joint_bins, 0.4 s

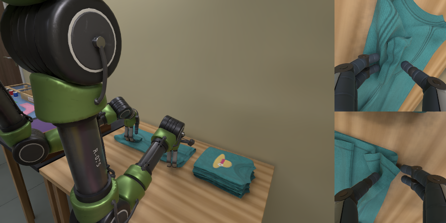R joints -2 -2 112 17 -62 159, 539 -172 32, 16 6 -99, -92 -36 -17, 40, tips 0 -29 146, 12 27 146, -12 28 147. L joints -22 8 100 -32 -64 -142, 595 94 43, 24 7 -97, 94 23 25, 40, tips 0 29 146, 12 -28 147, -12 -28 147. Torso joints 577. Base. Camera -107 -502 557, 80 46 -38, 51 -86 3

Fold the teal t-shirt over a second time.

128 137 118 128 129 128 80 128 128 128 128 128 128 128 128 128 131 139 113 129 133 128 80 128 128 128 128 128 128 128 128 128 128 128 128 128
